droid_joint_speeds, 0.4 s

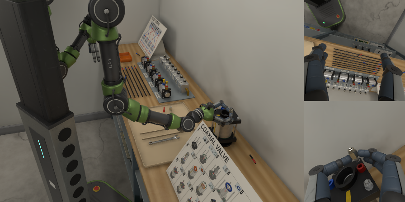R joints 44 -5 75 140 -45 -35, 487 -579 1066, 58 -81 1, -75 -54 -37, 18, tips 0 -13 129, 12 15 131, -12 29 140. L joints 7 -6 130 -34 -99 -135, 414 320 1136, 0 0 -100, 42 91 0, 126, tips 0 75 145, 12 -74 147, -12 -74 147. Torso joints 830. Base. Camera -518 -900 1780, 65 52 -55, 63 -78 1

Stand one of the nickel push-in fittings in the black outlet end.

[-0.01, 0.05, -0.15, 0.06, -0.07, -0.09, 0.98, 0.000, 0.000, 0.000, 0.000, 0.000, 0.000, 0.000, 0.000, 0.000, 0.00, 0.00, 0.00, 0.00, 0.00, 0.00, 0.00, 0.000, 0.000, 0.000, 0.000, 0.000, 0.000, 0.000, 0.000, 0.000, 0.000, 0.000, 0.000, 0.000]
